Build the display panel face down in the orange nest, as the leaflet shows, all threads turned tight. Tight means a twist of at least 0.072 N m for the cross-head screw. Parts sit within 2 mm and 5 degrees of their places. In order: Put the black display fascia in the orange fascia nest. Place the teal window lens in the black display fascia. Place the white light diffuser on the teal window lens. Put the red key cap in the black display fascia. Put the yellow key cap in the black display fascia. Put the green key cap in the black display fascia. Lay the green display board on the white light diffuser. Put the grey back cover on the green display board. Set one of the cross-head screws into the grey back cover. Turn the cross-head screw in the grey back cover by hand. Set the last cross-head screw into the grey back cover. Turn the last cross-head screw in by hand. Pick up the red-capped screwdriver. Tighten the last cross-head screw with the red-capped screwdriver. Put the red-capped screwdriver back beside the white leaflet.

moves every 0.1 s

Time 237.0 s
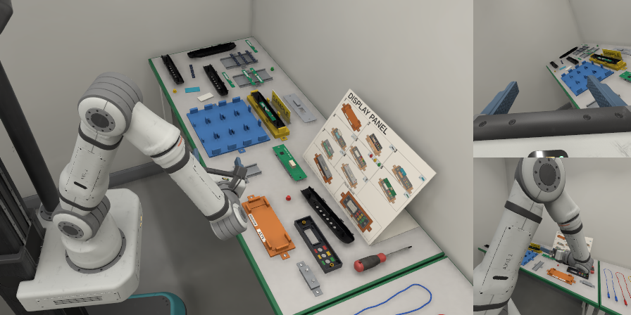C546 R487706460484507598592538513110e442627413

hold
R500497500
R500490500e499491500
R500481500e499482500
R500475500e499476500
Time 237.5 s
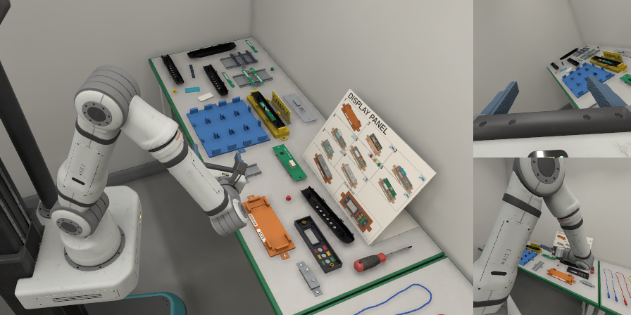C546 R487701460484507598592538513110e441624413

R500474500e497476501
R500476500e498477500
R500480500e502479500
R500487500e506483499
hold
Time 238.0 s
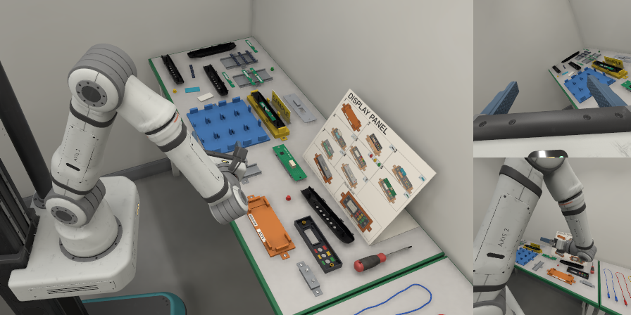C546 R487691460484507598592538513110e442613413

hold
hold
hold
hold
R508504501500503499460
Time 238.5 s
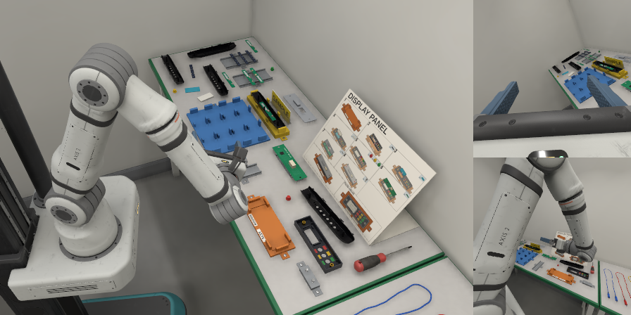C546 R487691460484507598592538512110e442612413

R519508503499507497460
R535515505498512494460
R547521506496517492460
R555527505495520492460
R557529503494521493460
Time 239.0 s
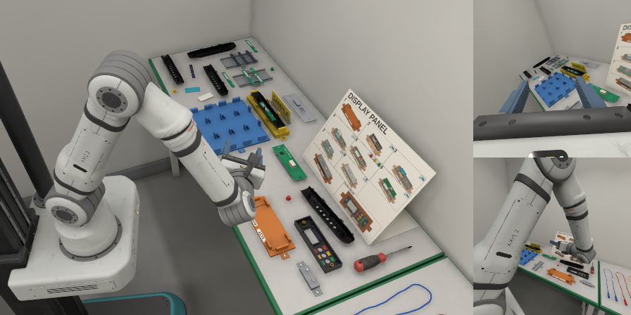C546 R508701462510513599595527487069e449616413

R557531499493522494460
R555533496491522495460
R553535492490522497462
R550537489490521498500
R546540486489520500500
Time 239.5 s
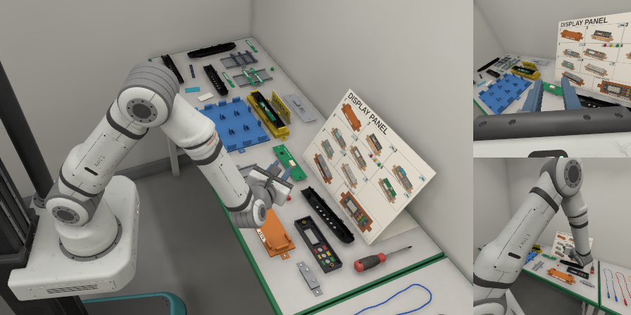C546 R535719459545525586585516450024e461622414

R542541484488520501500
R537543481488520503500
R532545480488519504500
R527547479487518506500
R522548478487517508500
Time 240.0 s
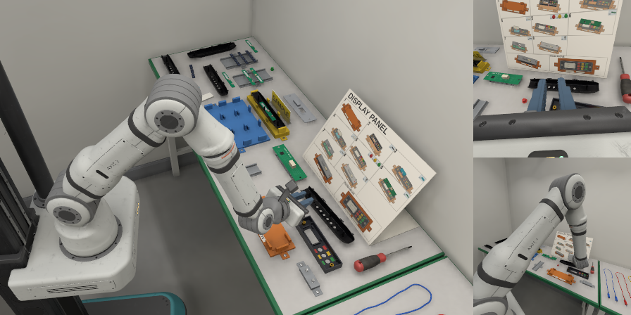C546 R552741450566545560564508424018e471631416

R516549478487516509500
R511550477488516510500
R504549478488515511500
R500545481489513512500
R497534486492509510500
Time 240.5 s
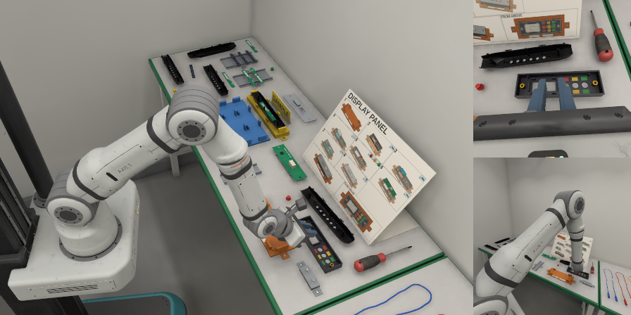C546 R555765439567567532543501410018e480639420

R497522491495506507500
R498510496
R499504499
hold
hold
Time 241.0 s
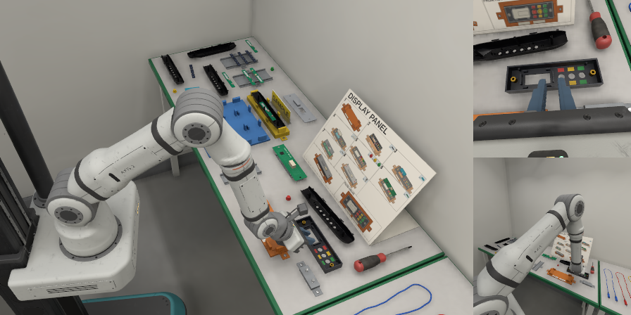C546 R555769438565570528539500408018e482642421

R503501501
R507505502
R513510505
R517514507500500501500
R516515507
